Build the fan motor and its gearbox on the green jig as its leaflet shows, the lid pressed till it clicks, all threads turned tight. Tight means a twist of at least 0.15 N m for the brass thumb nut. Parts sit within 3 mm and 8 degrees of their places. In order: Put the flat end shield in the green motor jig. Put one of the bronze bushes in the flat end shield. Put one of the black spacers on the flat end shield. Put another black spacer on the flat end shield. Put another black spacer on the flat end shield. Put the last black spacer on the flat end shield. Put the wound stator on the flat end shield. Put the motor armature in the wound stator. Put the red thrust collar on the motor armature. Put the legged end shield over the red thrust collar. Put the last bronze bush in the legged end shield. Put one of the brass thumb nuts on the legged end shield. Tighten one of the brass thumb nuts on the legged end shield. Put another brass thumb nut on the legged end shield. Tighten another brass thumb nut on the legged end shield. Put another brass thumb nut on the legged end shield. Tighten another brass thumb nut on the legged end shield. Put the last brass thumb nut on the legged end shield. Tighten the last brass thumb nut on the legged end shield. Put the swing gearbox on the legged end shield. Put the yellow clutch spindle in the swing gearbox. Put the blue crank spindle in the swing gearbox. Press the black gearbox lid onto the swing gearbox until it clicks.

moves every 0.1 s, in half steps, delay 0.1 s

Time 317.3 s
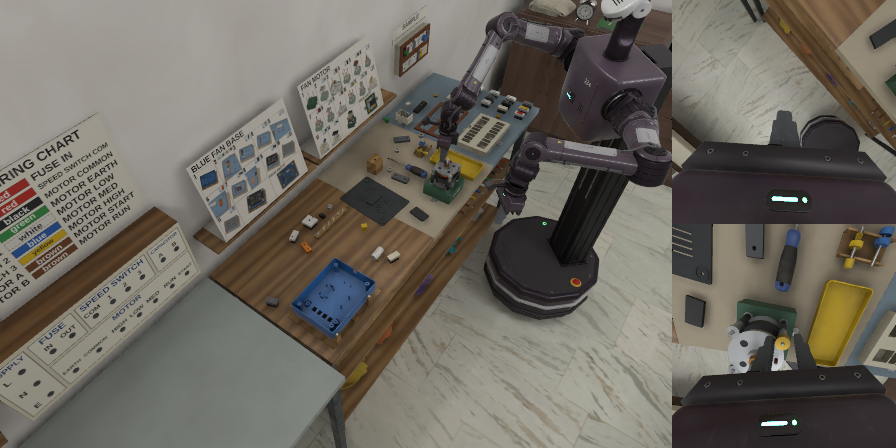C549 R583829613500600499537501593029e631721662 L608805506481598491496508600000e690730487

R501500502500502500471
hold
hold
R502498503
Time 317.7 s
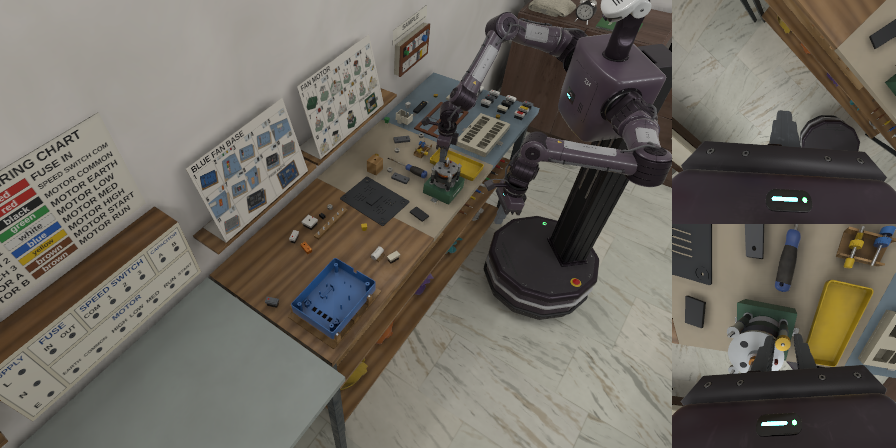C549 R582829613500600499538501593020e631721661 L608805506481598491496508600000e690730487

hold
hold
hold
R503498505500528500500
R503498505500572500500
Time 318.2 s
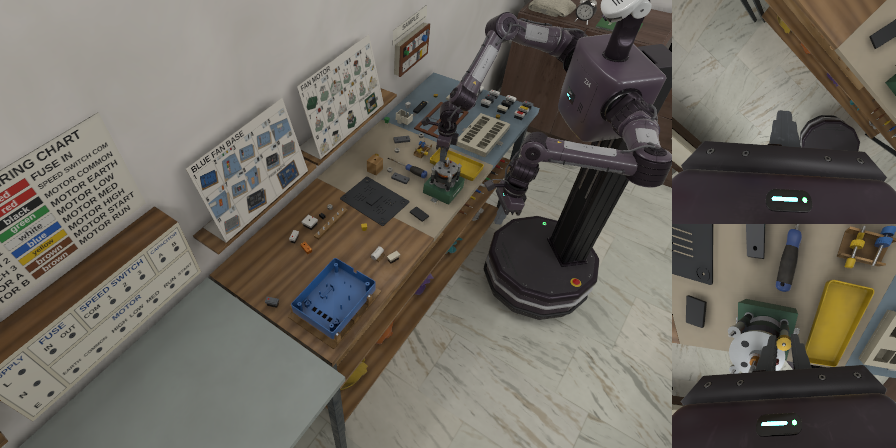C549 R582829613500600499545501589019e631721662 L608805506481598491496508600000e690730487

R503498505500600500500
R503498505500608500500
R503498505500608500500
R503498505499608498500
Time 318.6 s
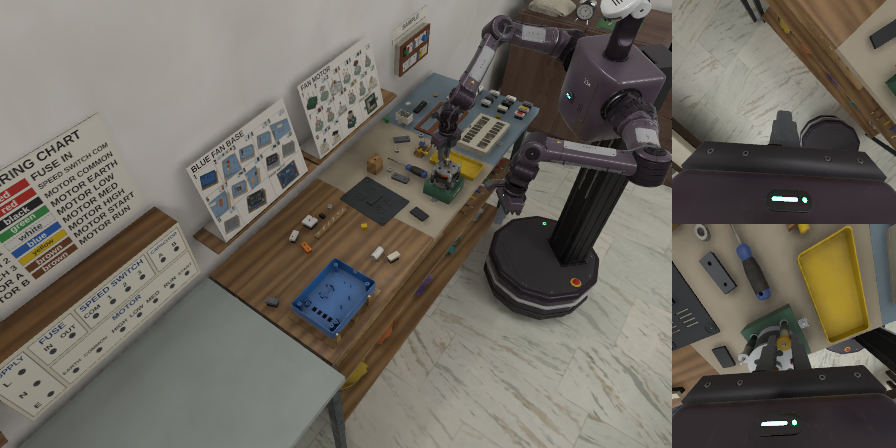C549 R582829613499600500595501532019e629727666 L608805506481598491496508600000e690730487

R503498505499608498500
R503498505500608500500
R503498505500608500500
R503498505499608498500
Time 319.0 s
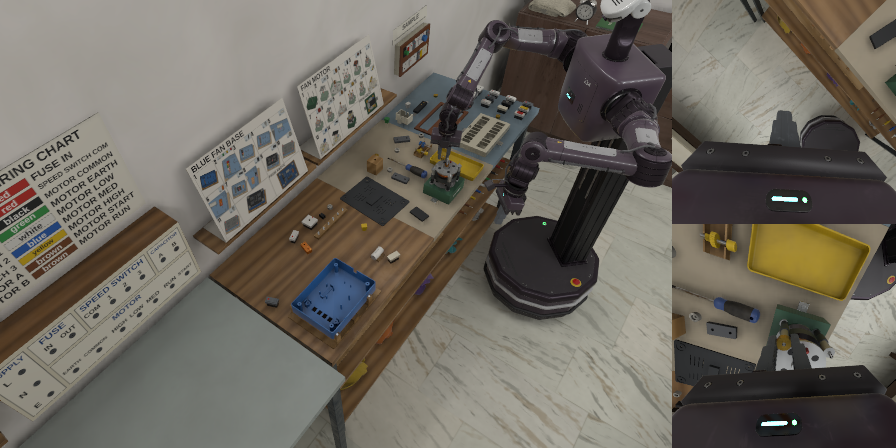C549 R582829613499600500588501453019e627733668 L608805506481598491496508600000e690730487

R503498505499608498500
R503498505500608500500e498514494
R501498504500610500500e499506488
R501498504500608500500e499508491
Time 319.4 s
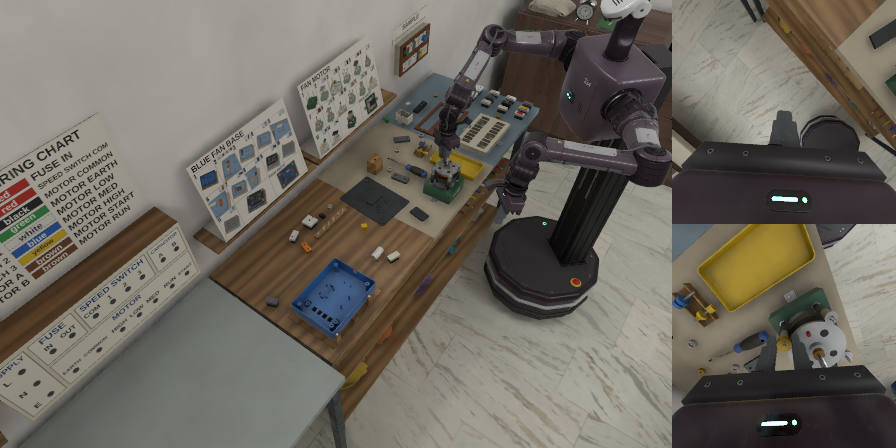C549 R583829613500600500536500407021e627737670 L608805506481598491496508600000e690730487

R499500506500608500500e500498490
R499500506500608500500
R500500507500608500500e500504493
R500500507500610500500e500498490
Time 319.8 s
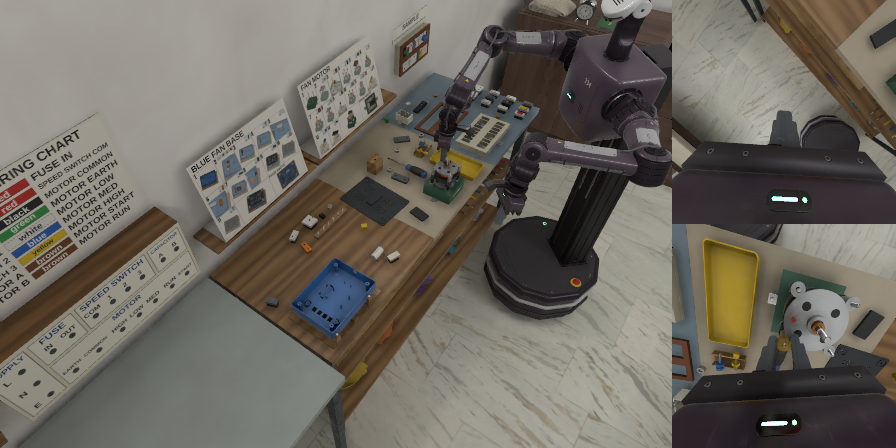C549 R582829613500600499449499414020e627737670 L608805506481598491496508600000e690730487

R503500508502610499500e500500490
R505498504502608499500e500502490
R507498503500608500500e500502493
R504498502499608498500e500502493
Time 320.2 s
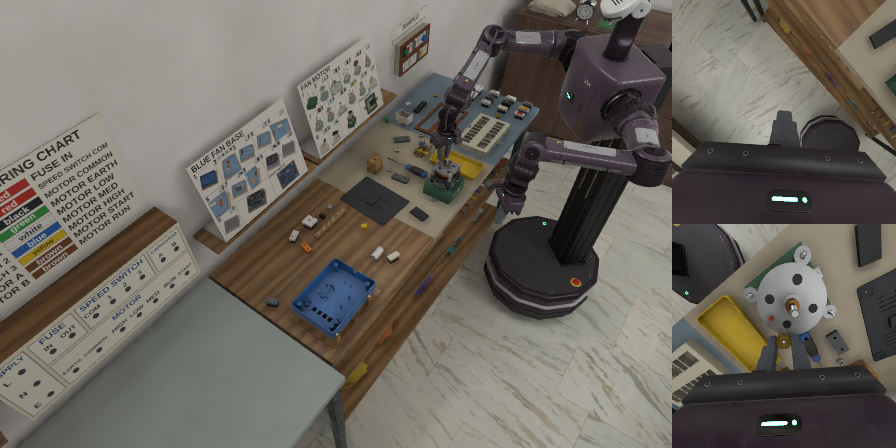C549 R582829614499600500402500479021e627737669 L608805506481598491496508600000e690730487

R504500502499608498500e500504493
R504500502500608500500e500504493
R501498502500608500500e500504493
R501498502499608498500e500502493
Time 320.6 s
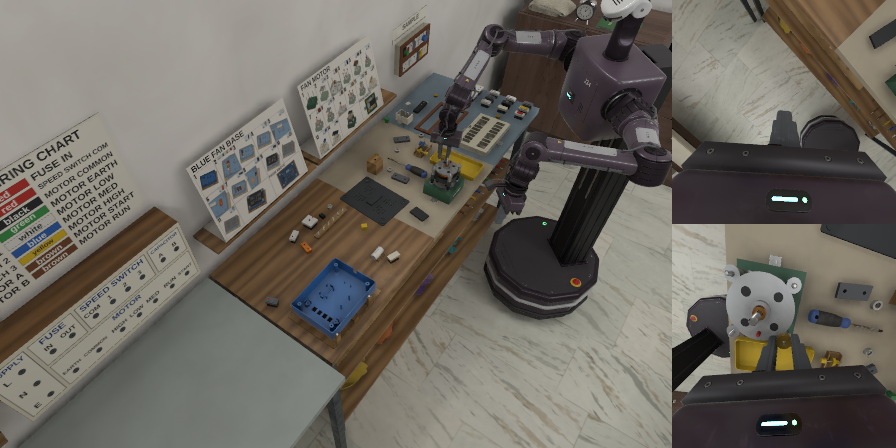C549 R583829614500600500418500557021e627737669 L608805506481598491496508600000e690730487

R501498502499580498500e500502493
R501498504500536500500
hold
hold
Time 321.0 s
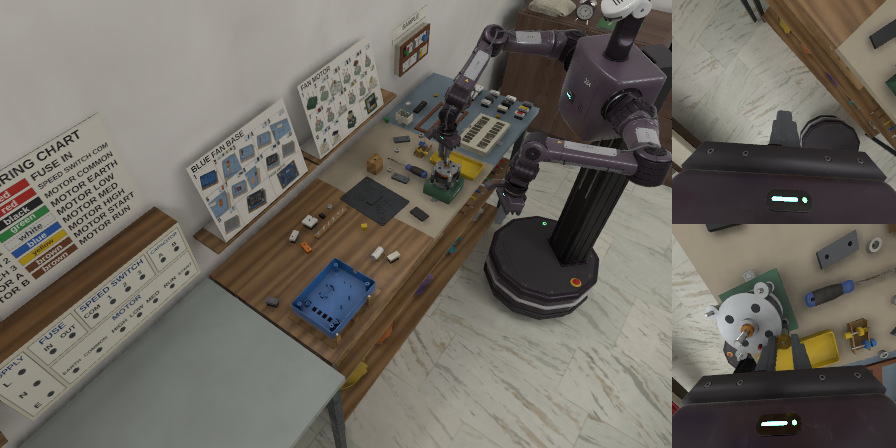C549 R583829613500600500443501582020e627737669 L608805506481598491496508600000e690730487

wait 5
R501500504500500500510
hold
hold
hold
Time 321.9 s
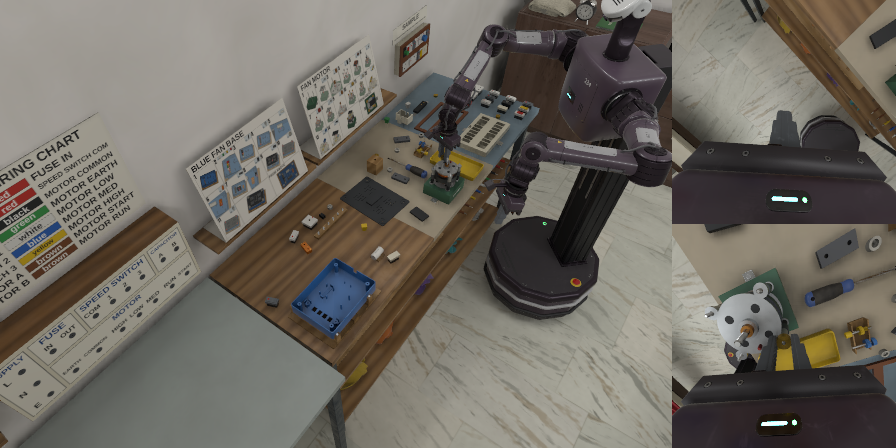C549 R582829613501600500444501583029e627737669 L608805506481598491496508600000e690730487

hold
hold
R504498502498498501500
R504498502498486501500
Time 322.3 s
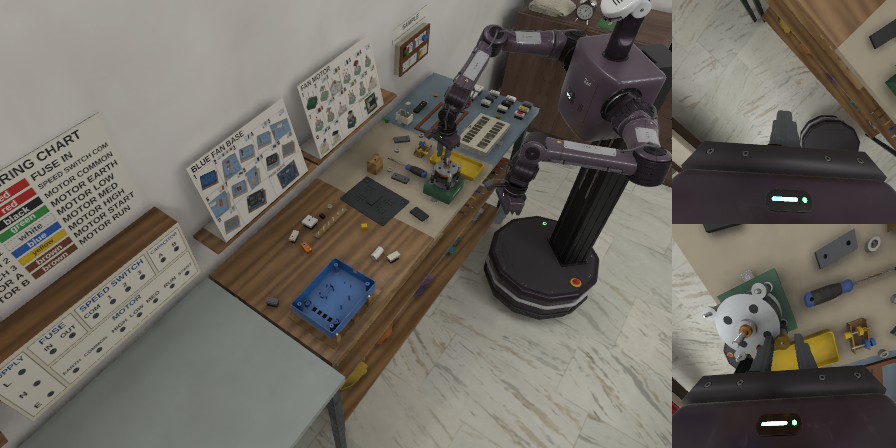C549 R582829614500600499443501582030e627737670 L608805506481598491496508600000e690730487

R501498502500474500500
R501498502501468502500
R504498502501466502500e502486486
R504498502500468500500
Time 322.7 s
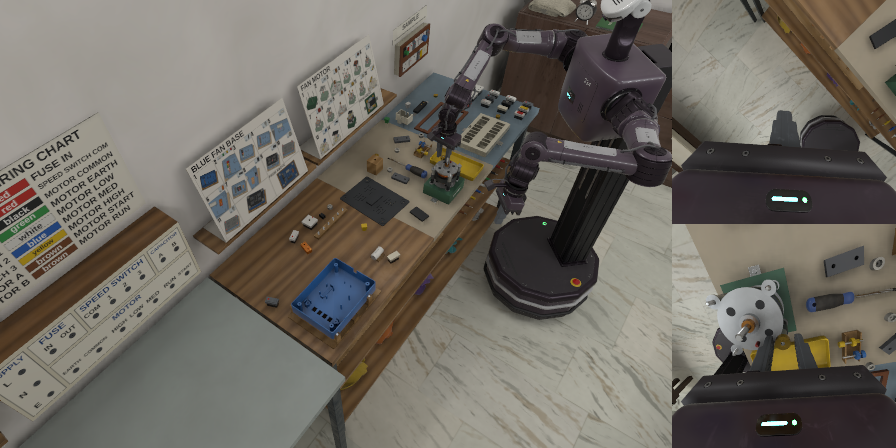C549 R582829614500600500426500568030e627735669 L608805506481598491496508600000e690730487

R502498503500464500500
R502498503500440500500
R501498502500416500500
R502498503500406500500
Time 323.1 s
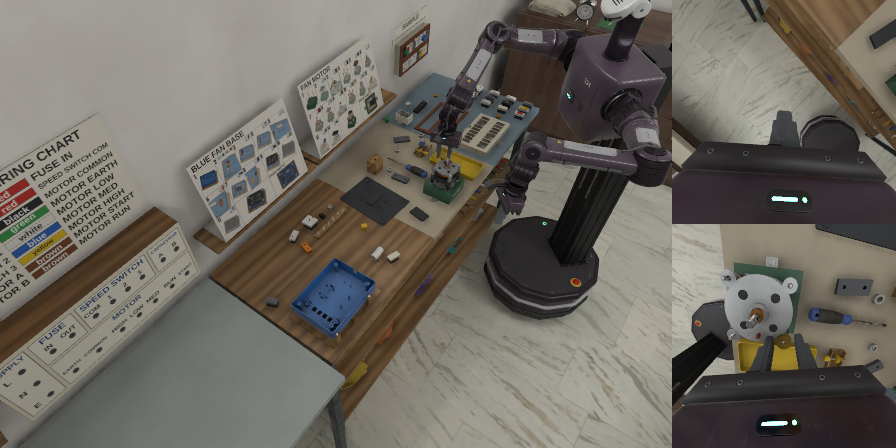C549 R582829614500600500407500537030e627733668 L608805506481598491496508600000e690730487

R504498502498402501500e506474481
R504498502498402501500e504484485
R502498503501408502500
R502500503500430500500e500504493
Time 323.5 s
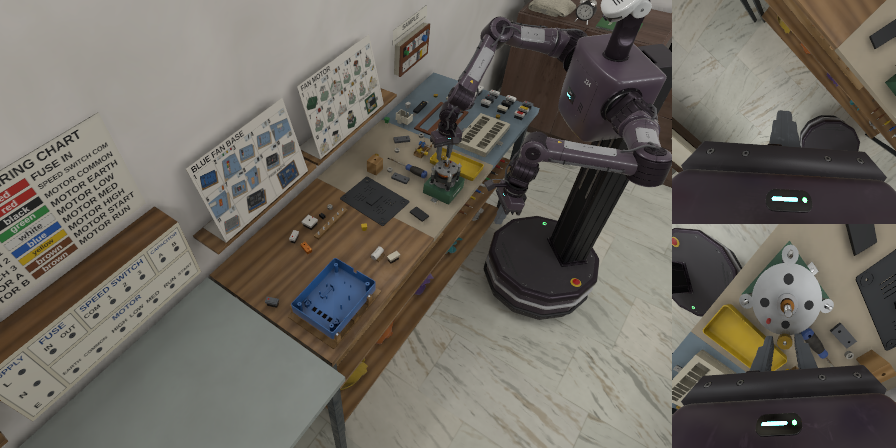C549 R583829614500600500409500458030e629727665 L608805506481598491496508600000e690730487

R501498502500454500500e497512500
R502500503500466500500
R502500503500468500500
R502498503498468501500
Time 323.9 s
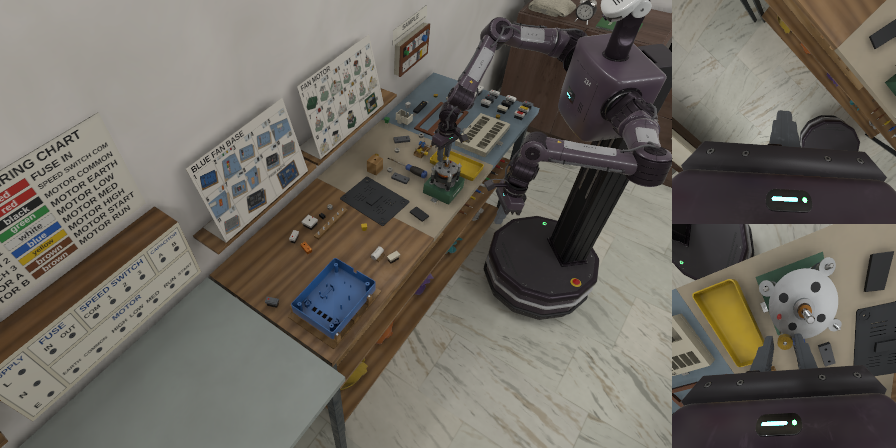C549 R582829614500600500426500432030e628728665 L608805506481598491496508600000e690730487

R503498500498464501500e499504496
R501498502501442502500e499508491
R502498503501418502500e499506491
R502498503500406500500e500504493
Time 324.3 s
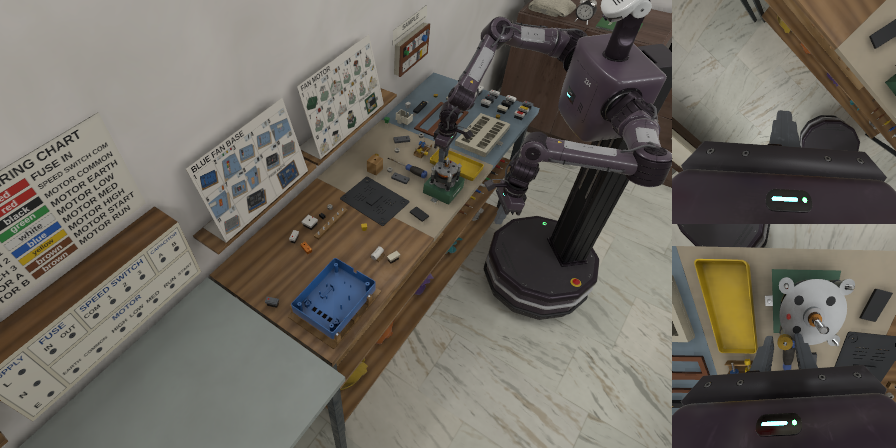C549 R582829613500600500455500411030e629728665 L608805506481598491496508600000e690730487

R502498503500402500500e500504493
R502498503500402500500e500504493
R504498502500410500500
R501500502498444501500e500502493
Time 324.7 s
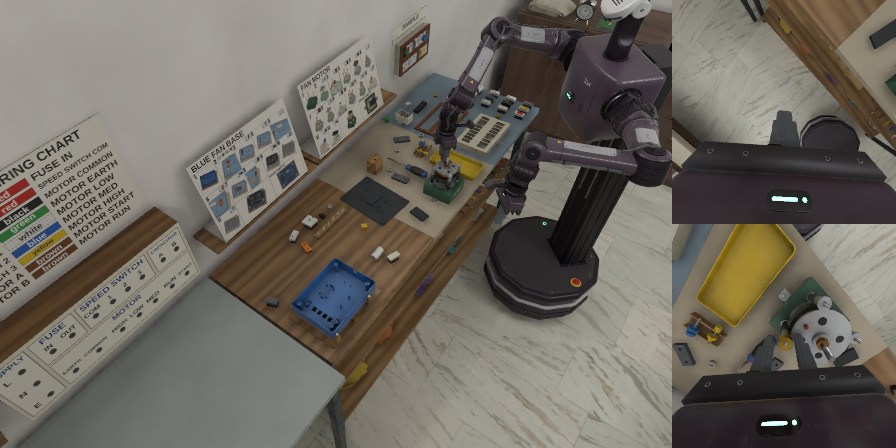C549 R582829614500600500526500403030e629728665 L608805506481598491496508600000e690730487

R501498502498480501500
hold
hold
R502500503500500500471
hold
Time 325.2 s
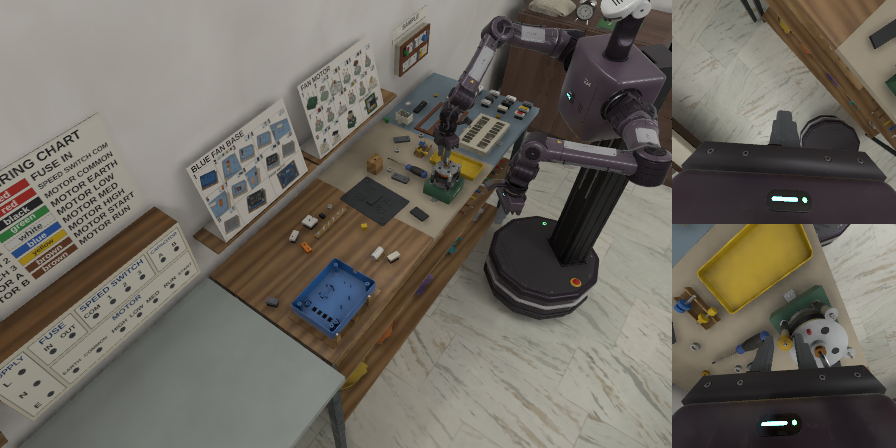C549 R582829614500600500542500409030e629727665 L608805506481598491496508600000e690730487

hold
hold
hold
hold
hold
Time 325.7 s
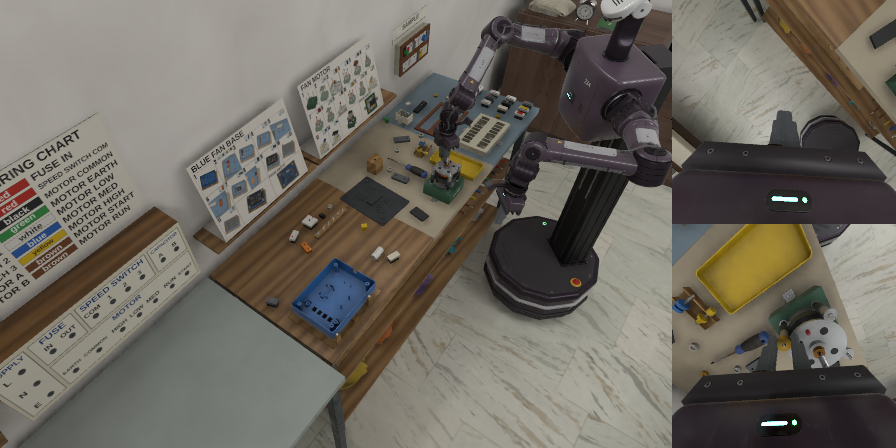C549 R583829613500600500542500409019e629727665 L608805506481598491496508600000e690730487

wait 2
R502498506500546500500
R502498506500590500500
R502498503500496500500
hold
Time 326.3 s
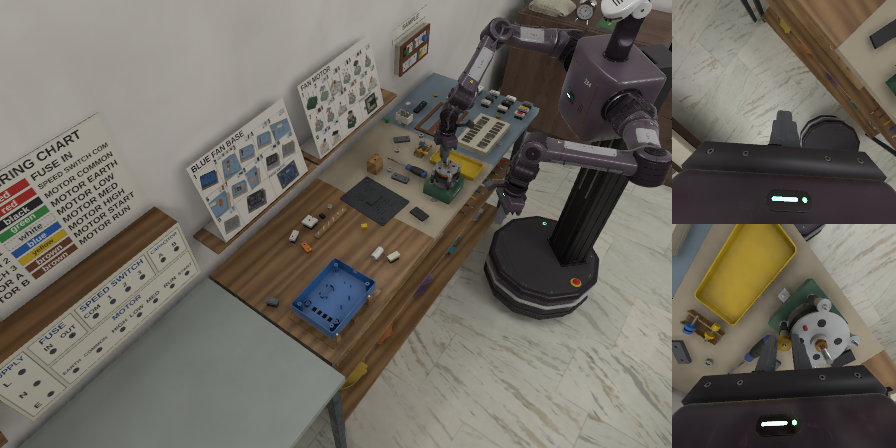C549 R583829613500600499512499401021e628729667 L608805506481598491496508600000e690730487

hold
hold
hold
R503500505500546500500
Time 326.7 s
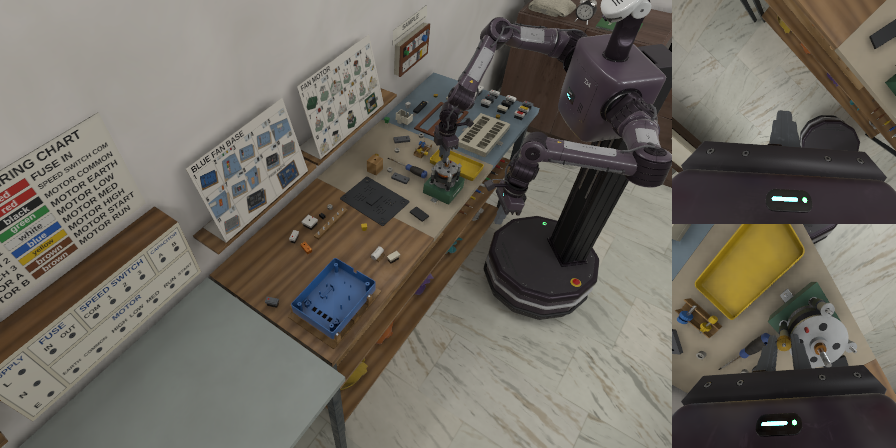C549 R583829613500600500532500405019e628728666 L608805506481598491496508600000e690730487

R502500503500590500500
R501500504500608500500e494528502
R501500504500602500500
R502500506500564500500
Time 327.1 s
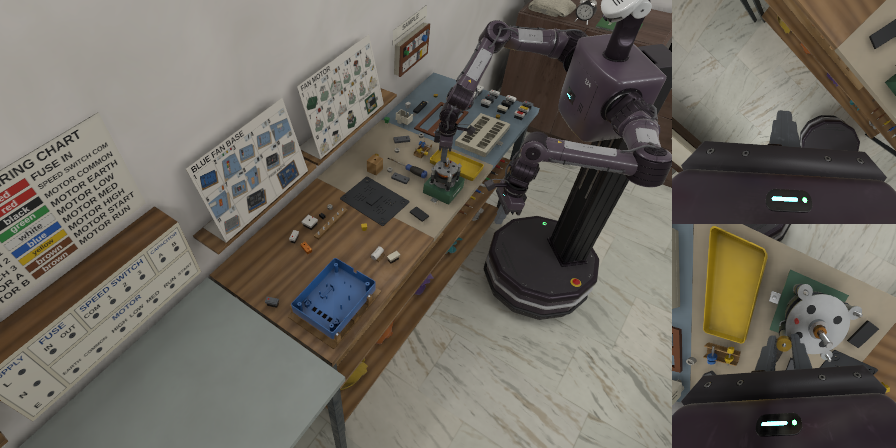C549 R582829613500600500461500408019e627733668 L608805506481598491496508600000e690730487

hold
hold
hold
R502498503500500500500
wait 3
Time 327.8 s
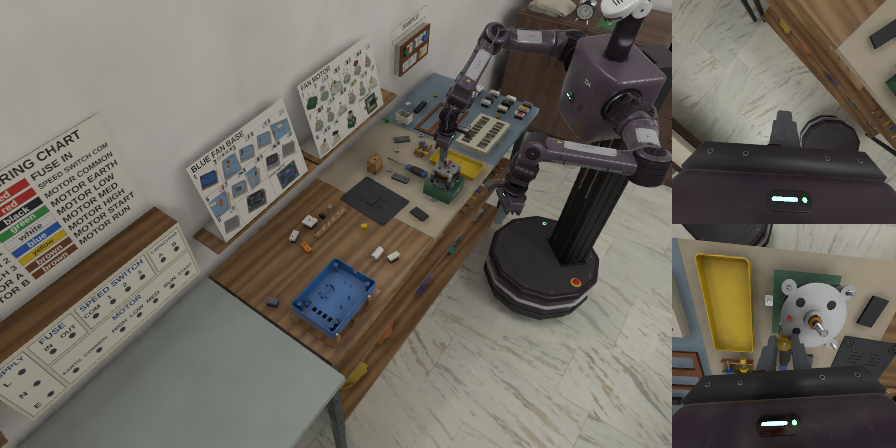C549 R582829613500600499453499412019e627734669 L608805506481598491496508600000e690730487

hold
R502498503
hold
hold
R502498503500500500510
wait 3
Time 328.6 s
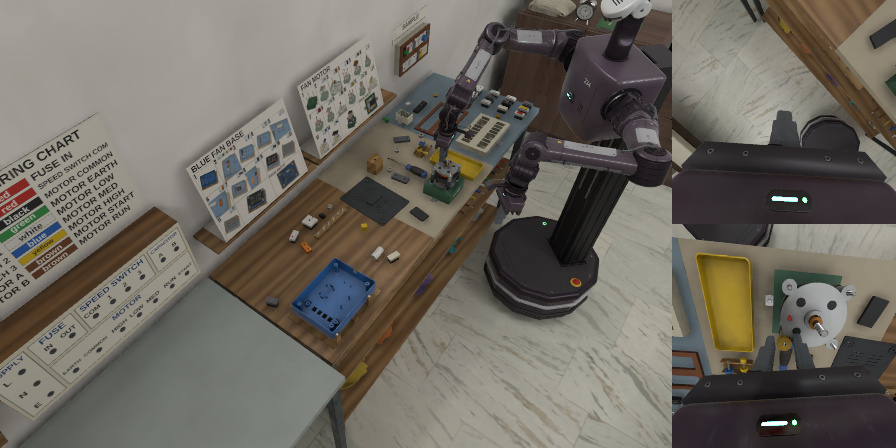C549 R582829613500600500453499412029e627734669 L608805506481598491496508600000e690730487

R504498502500494500500
R504500502500464500500
R504500502500434500500
R504498502500420500500
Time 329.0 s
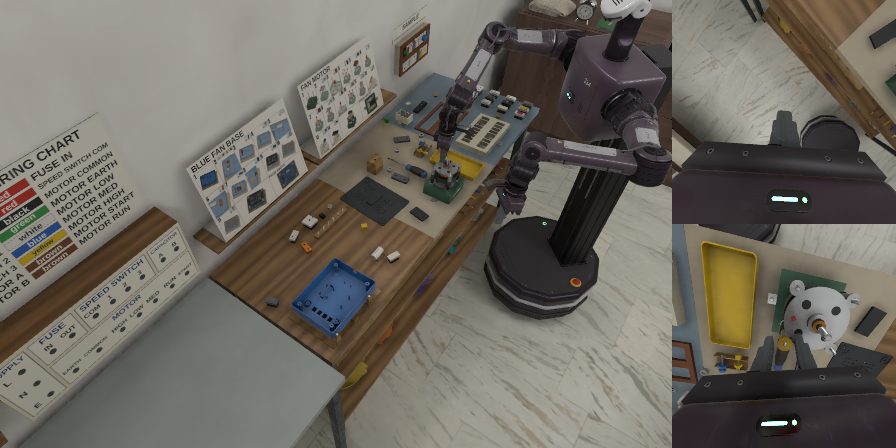C549 R583829613500600500477500403029e627733668 L608805506481598491496508600000e690730487

R502498503500426500500
R502498503500456500500
hold
hold
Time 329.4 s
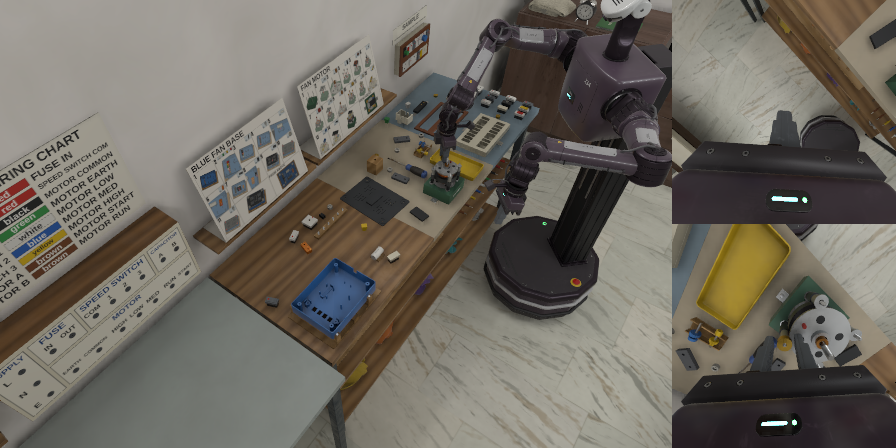C549 R583829613500600500513500401029e628730667 L608805506481598491496508600000e690730487

R502496503
R502484503
R503470508498500501500
R505462531498496501500
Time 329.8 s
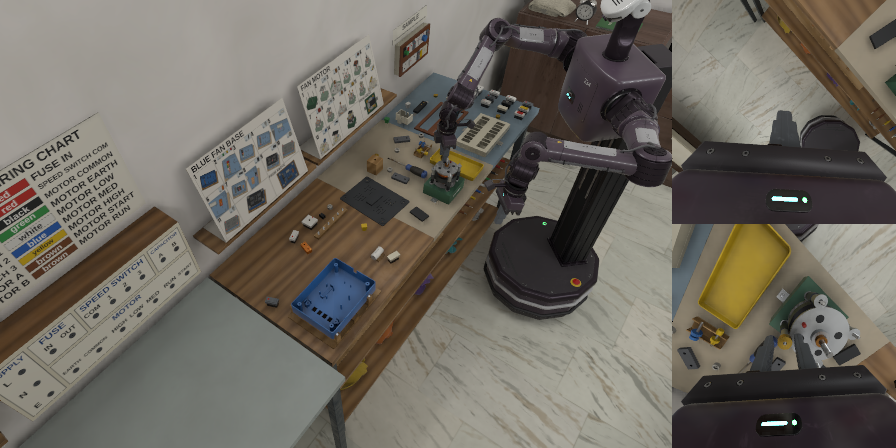C549 R583826614500600500512500401029e628729668 L608805506481598491496508600000e690730487

R507462559500488500500
R510476586500478500500e513470560
R511492605500468500500e517476572
R512500610500464500500e516498582
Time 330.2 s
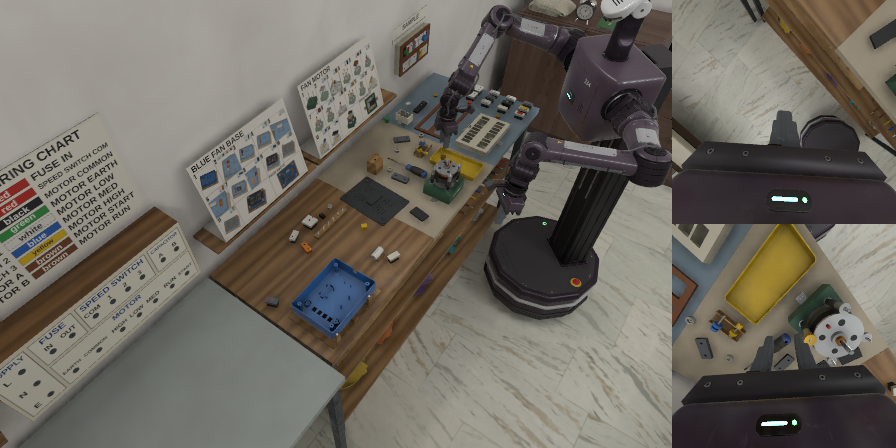C549 R584821631500600500528500404029e632722683 L608805506481598491496508600000e690730487

R510502608500462500500e519508582
R511502605500464500500e521516578
R511500598500466500500
R511502585502474499500
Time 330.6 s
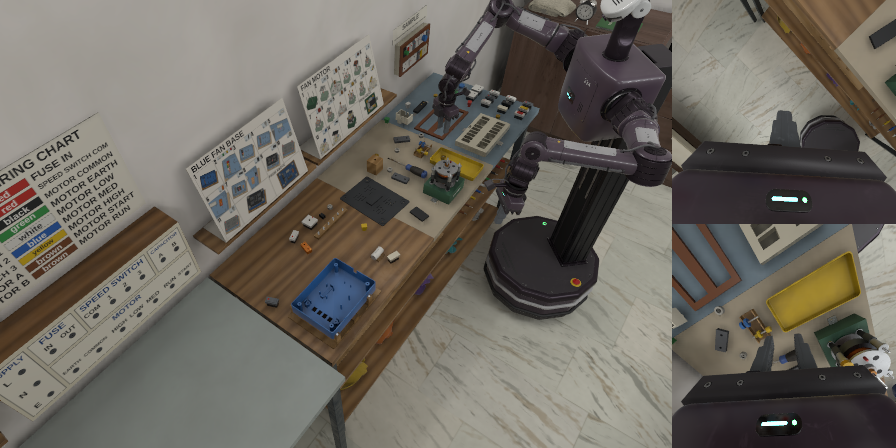C549 R587822653500600499553499415029e638724701 L608805506481598491496508600000e690730487

R508500570500484500500e519508541
R506500550500492500500e513516532
R504500534500496500500e507512517
R503500518e501508504
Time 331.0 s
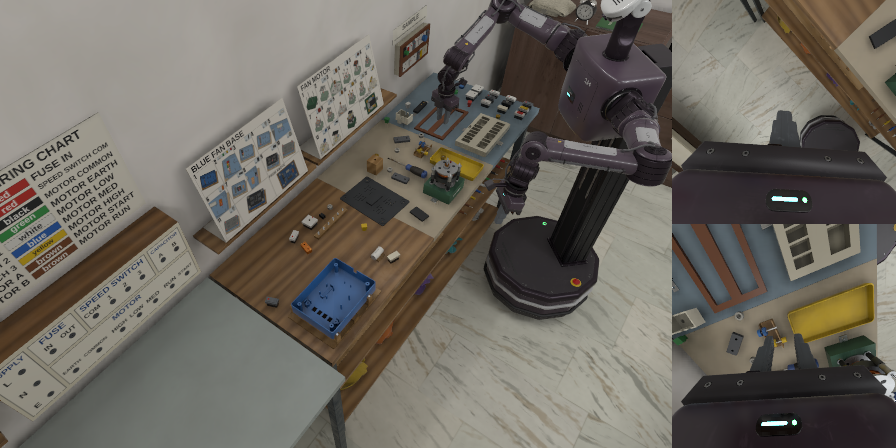C549 R588822664500600499560499420029e642725709 L608805506481598491496508600000e690730487

hold
hold
hold
R503498500
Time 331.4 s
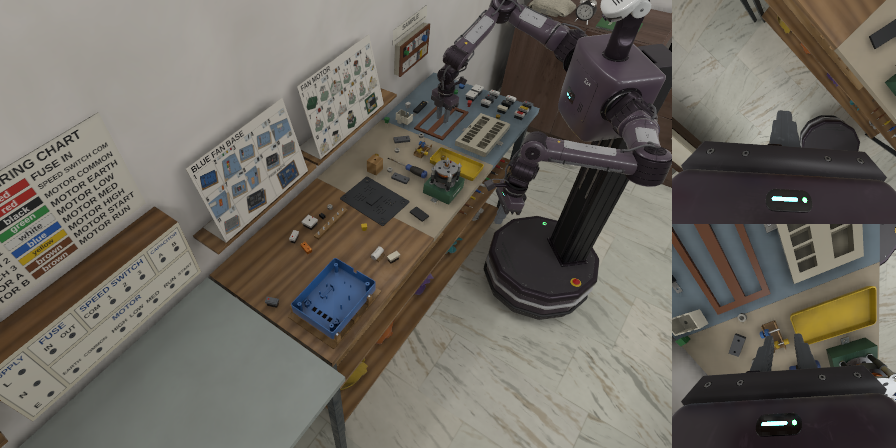C549 R588822665500600499560500420029e642726710 L608805506481598491496508600000e690730487

hold
B498496501
B497491503
B497490503
hold
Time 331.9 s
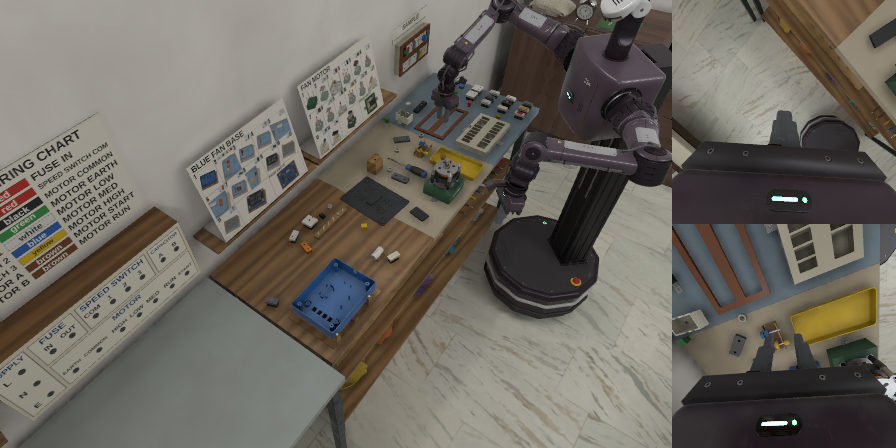C549 R588822666500600500561500420029e642726712 L609805508481598491495508600000e692730490

hold
hold
hold
hold
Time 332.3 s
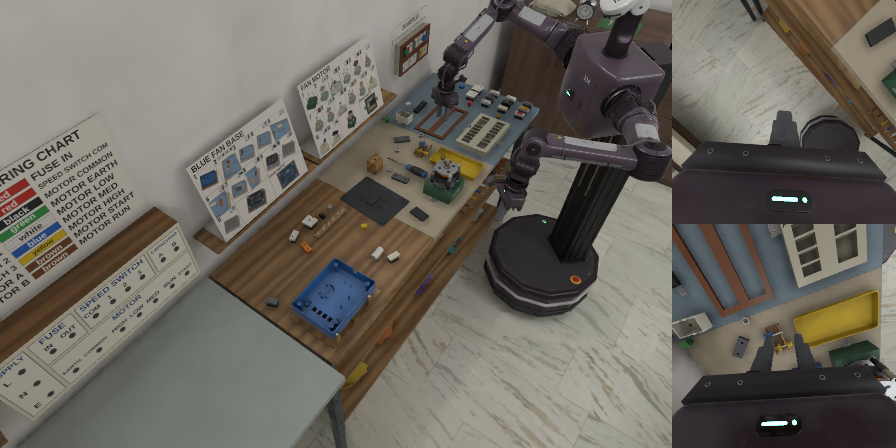C549 R588822668500600499561499420029e642726713 L609805509481598491495508600000e691730490

hold
hold
hold
hold
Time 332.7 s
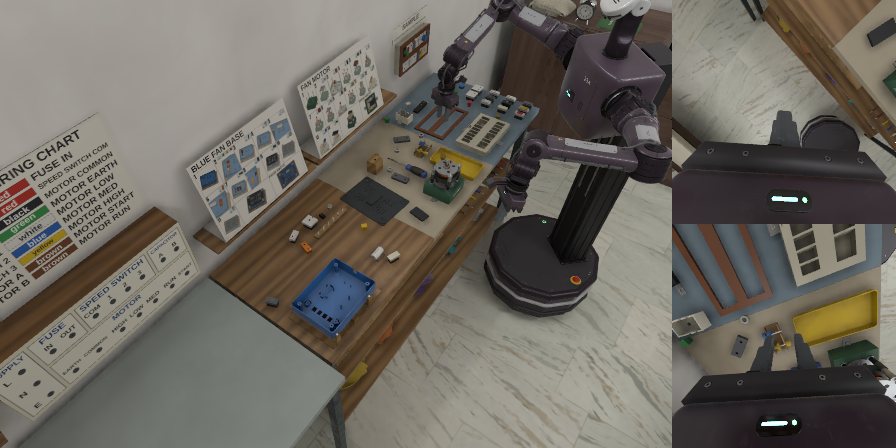C549 R589822668500600499561500420029e643726713 L610805509481598491495508600000e691730490

hold
R503502515
R504506534
R507512559
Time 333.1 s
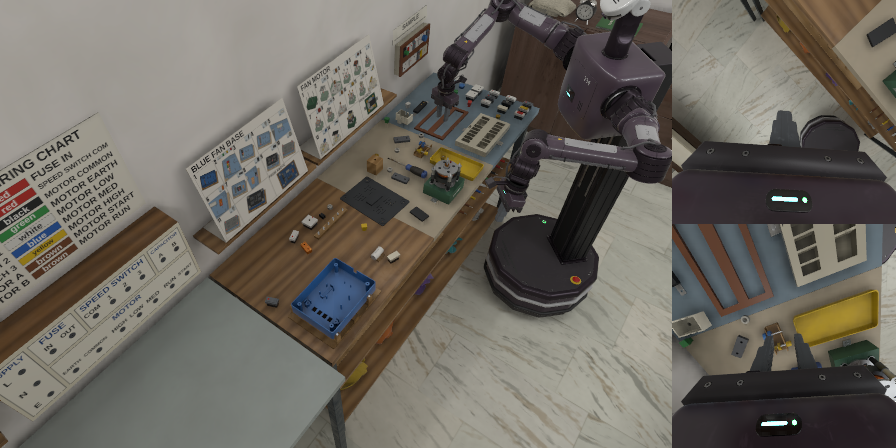C549 R589822670500600500560500420029e644726715 L609805509481598491495508600000e691730490

R510516579
R511520595e531526547
R510522603e532532546
R510524608
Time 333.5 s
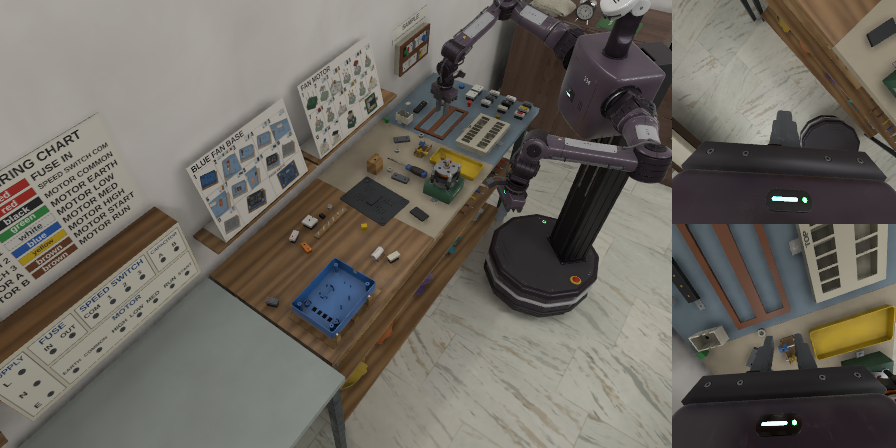C549 R590826684500600499561499420029e649729722 L610805509481598491495508600000e691730490

R509522606e534530537
R511520605
R511522605
R510522603
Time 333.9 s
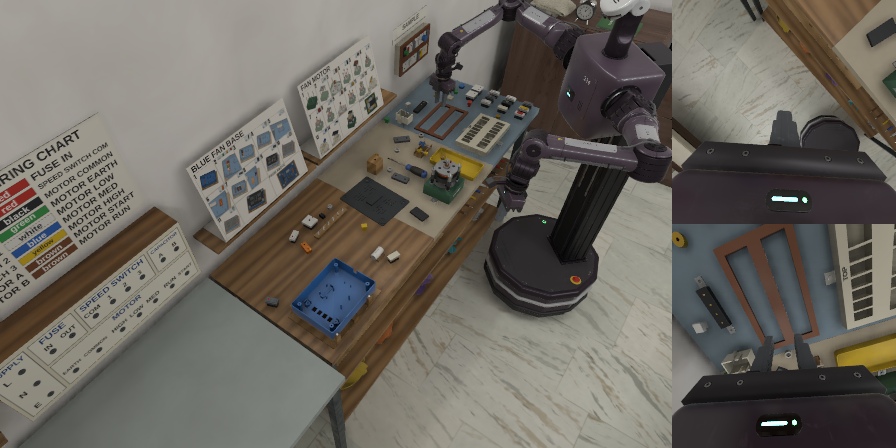C549 R593832711500600499561499420029e660737733 L609805509481598491495508600000e691730490

R511522605e519524516
R511522605e518524514
R511522605503500500500e513522511
R510520603
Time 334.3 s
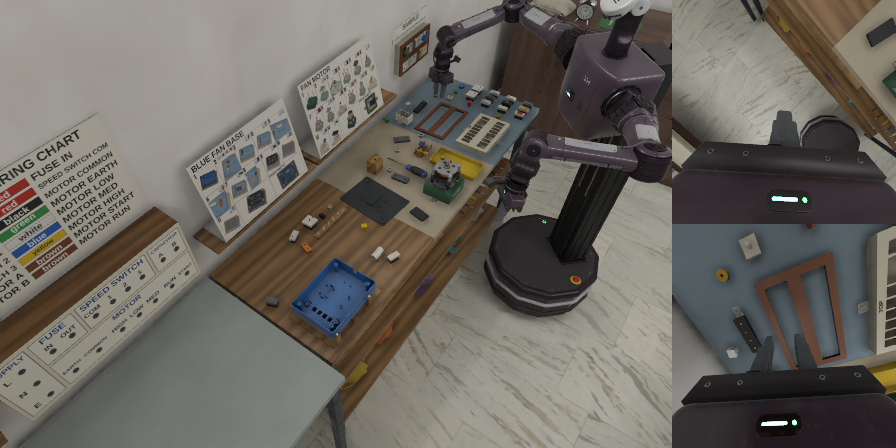C549 R595837734500600499561499420029e665742737 L609805509481598491495508600000e691730490

R510520603
R509520596
R509520585
R506526564e476524487
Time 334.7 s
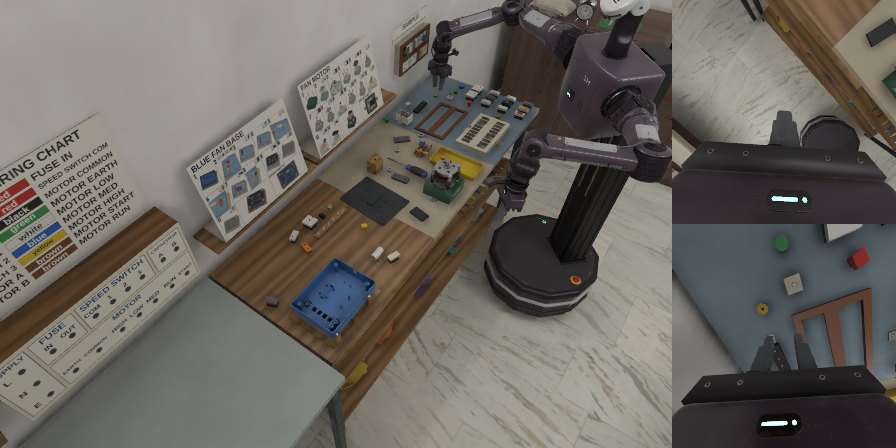C549 R597842756500600499561499420029e663745735 L609805509481598491495508600000e691730490

R506532540e481530487 Le494498502
R504528517e484524487
R503522505e487518489
R503514498
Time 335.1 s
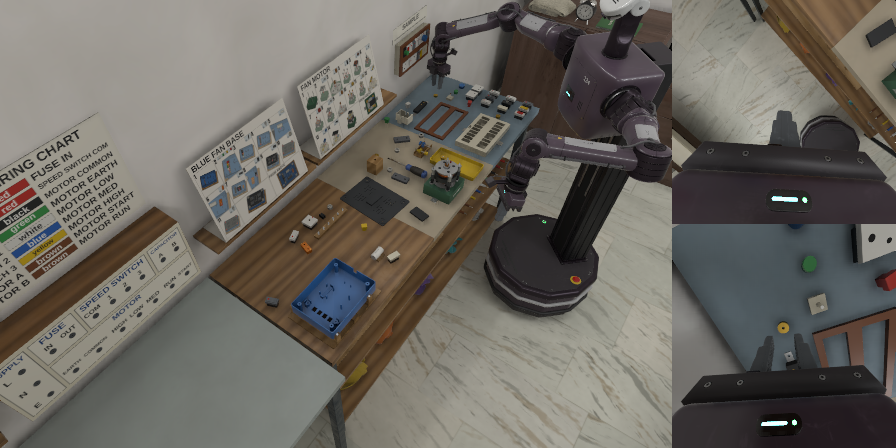C549 R598849764501600500561499420029e660750734 L609805509481598491495508600000e691730490

hold
hold
R502496499
hold
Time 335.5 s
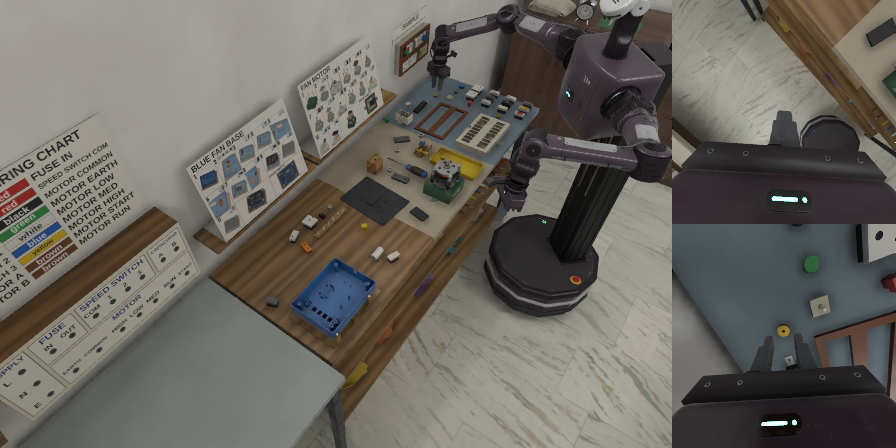C549 R598850764500600500561500420029e660750734 L610805509481598491495508600000e691730490

R502500499
R502512499
R503524498501502502500
R504534499
R503538500
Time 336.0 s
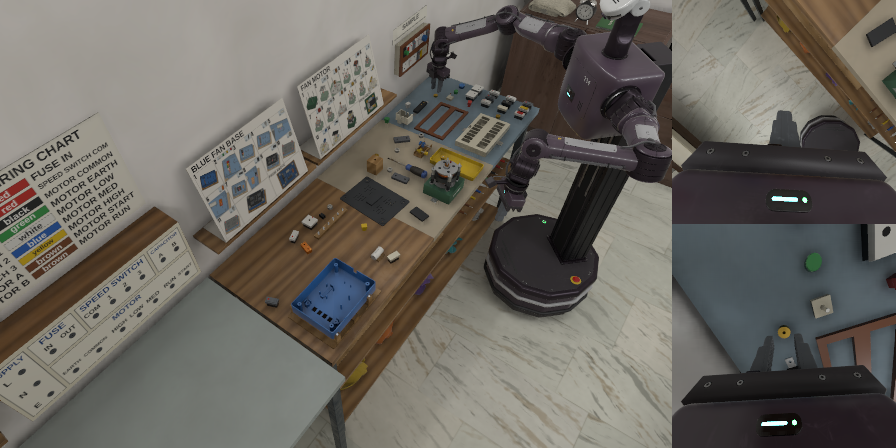C549 R598853764500600500560500420029e659752733 L609805509481598491495508600000e691730490

R502532499
R503522498
hold
R503500498
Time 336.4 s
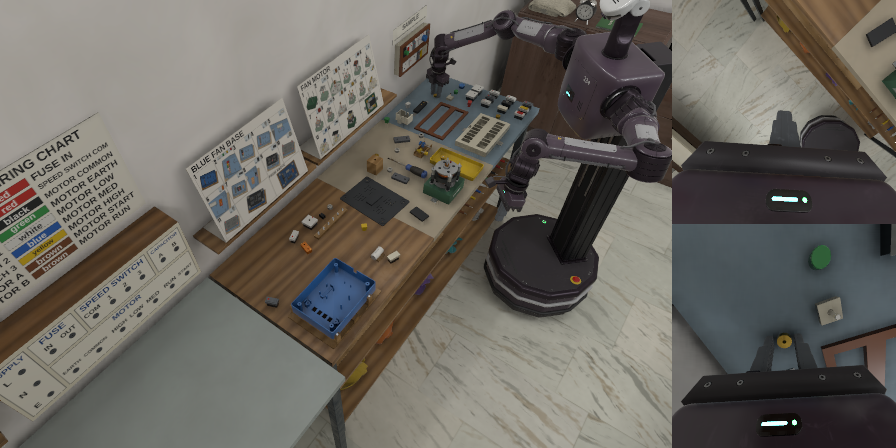C549 R598860764500600500560500420029e657755731 L609805509481598491495508600000e691730490

hold
hold
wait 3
R502496496
hold
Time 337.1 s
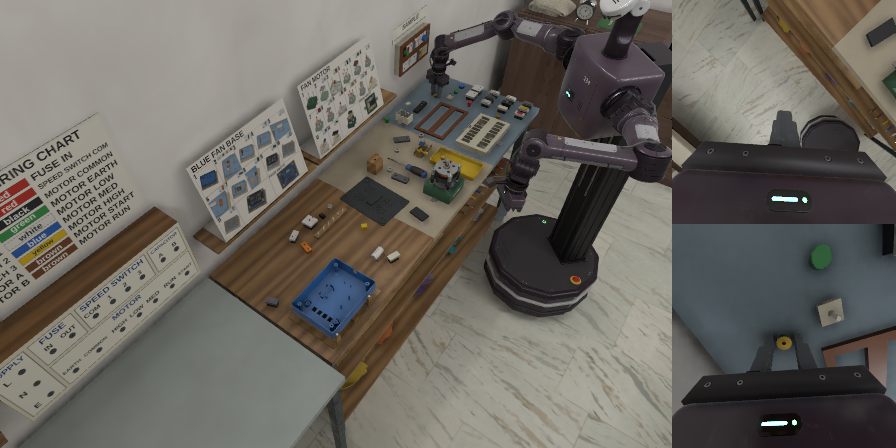C549 R598861764500600500560500420029e657756731 L609805509481598491495508600000e691730490

hold
R503498498
hold
R503498498500500500471
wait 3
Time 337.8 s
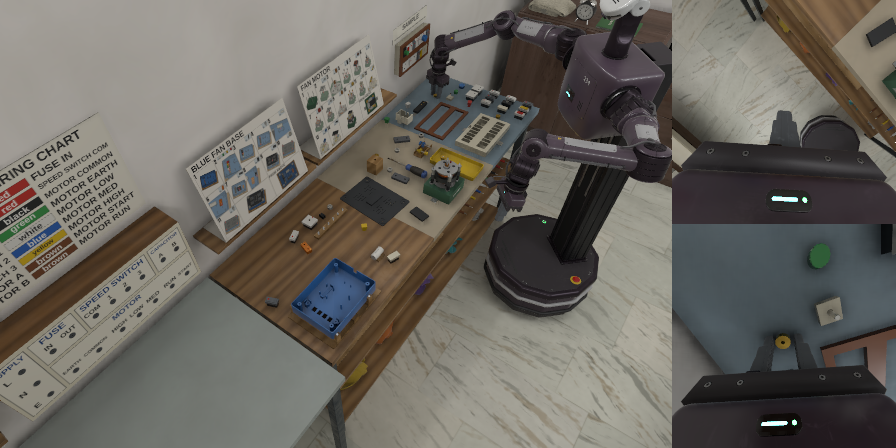C549 R598861763500600500560500420024e657755731 L609805509481598491495508600000e691730490

hold
hold
R502488499
R502474499
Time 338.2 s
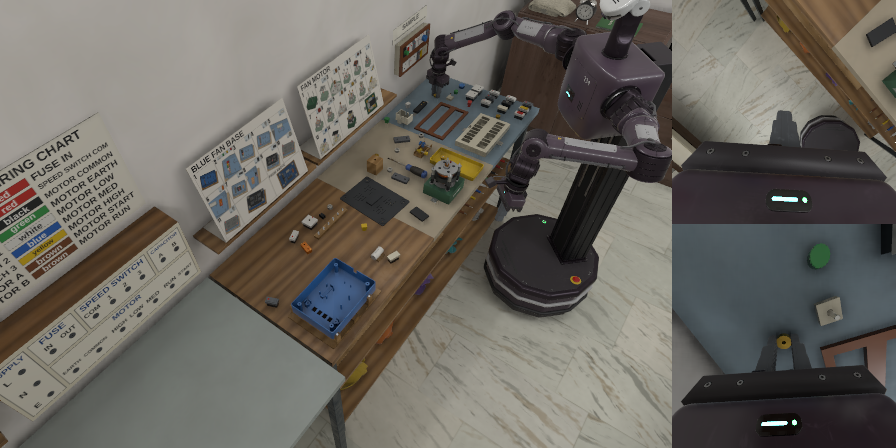C549 R598860763500600500560500420020e658755732 L609805509481598491495508600000e691730490

R503452490
R504430475
R505428448
R504444419500498500500
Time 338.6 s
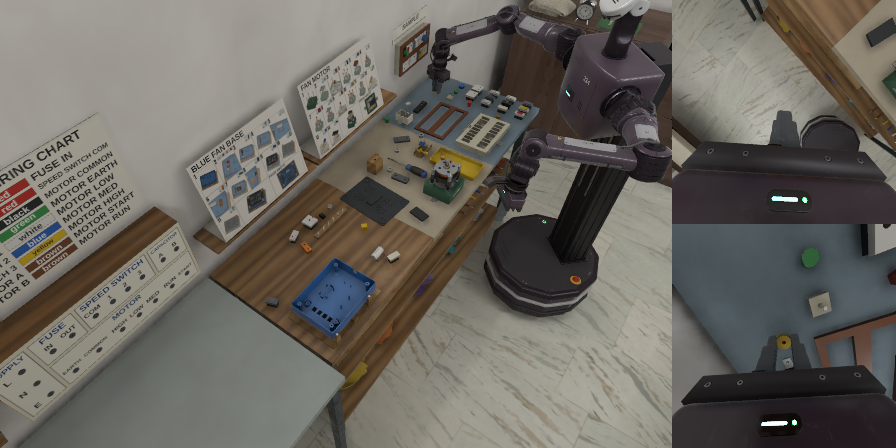C549 R598851761499600500560501420020e662750735 L609805509481598491495508600000e691730490

R504460399500496500500
R503470390499496498500
R503476390499496498500
R503478390499494498500
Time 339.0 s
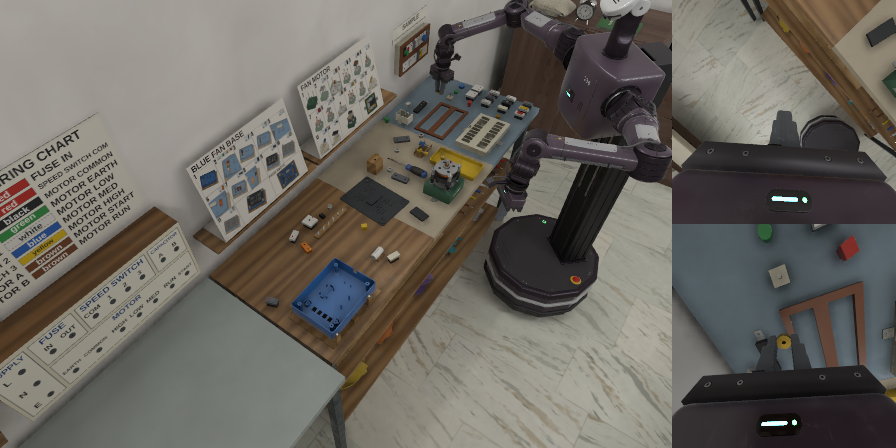C549 R598841738500600501562501422020e668746738 L610805509481598491495508600000e691730490

R503476390498494501500e483488490
R503476387498494501500e476488487
R504476389500494500500e469488480
R504478389500494500500
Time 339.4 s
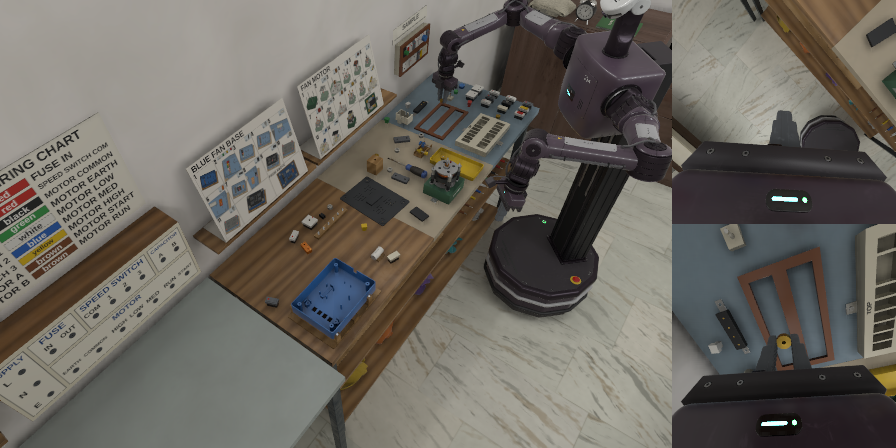C549 R597836714499600500566501424020e663744736 L610805509481598491495508600000e691730490

R501476391499494498500
R503476390499494498500e448480461
R504478392500494500500e450470457
R504478392498494501500e450466450
